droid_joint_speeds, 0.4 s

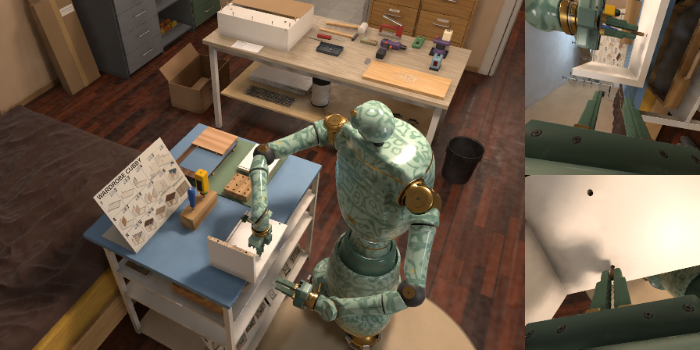R joints 88 22 -93 81 -130 95 93, 545 -96 53, 1 0 -100, -87 -49 -1, 6. L joints 55 40 -81 79 15 38 108, 574 86 73, 49 -87 3, 5 -1 -100, 34. Torso joints 270. Base. Camera 1145 877 1562, -39 -61 -69, -85 53 0

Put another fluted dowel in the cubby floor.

[-0.04, -0.01, -0.01, -0.04, -0.01, -0.04, -0.01, 1.00, 0.00, 0.00, 0.00, 0.00, 0.00, 0.00, 0.00, 0.69, 0.000, 0.000, 0.000, 0.000]
